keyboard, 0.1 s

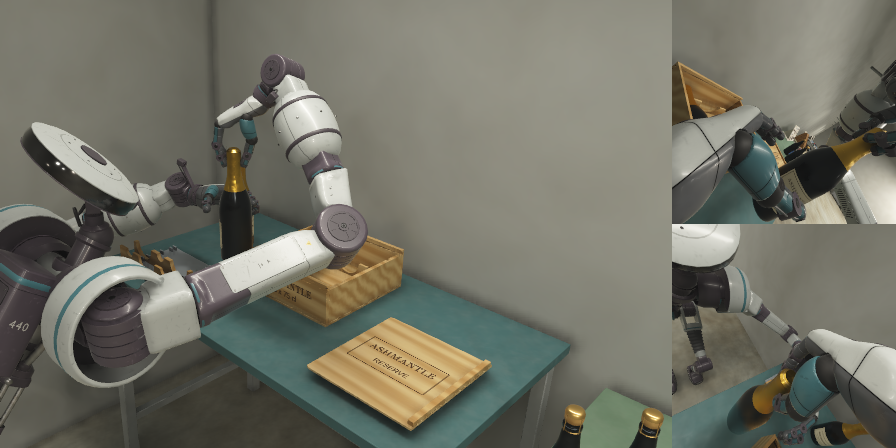R -238 483 1573, -1 100 1, -99 -1 16, 22, tips 22 36 153, 30 83 155, 6 73 151. L -267 647 1663, 29 0 -96, -96 0 -29, 108, tips 21 6 153, 30 -123 155, 6 -122 155. Base. Camera 930, 2 38 92, 100 -4 0

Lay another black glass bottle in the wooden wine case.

R> x15 L> s2 x1
